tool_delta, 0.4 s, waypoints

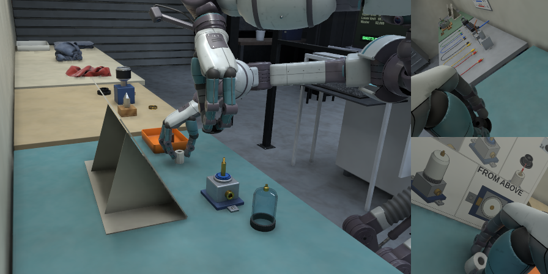R -68 456 1108, -1 100 0, -99 -1 -15, 24, tips 21 33 153, 34 76 155, 10 79 155. L 17 212 685, 0 100 0, -38 0 93, 16, tips 21 -40 153, 33 -74 154, 9 -78 153. Camera 1293, 1 34 94, 100 -4 0

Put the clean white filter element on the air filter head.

R507497462501500500483t501513498i499495498m499494498 L500500500500500500485t500486496i499507498m500505499
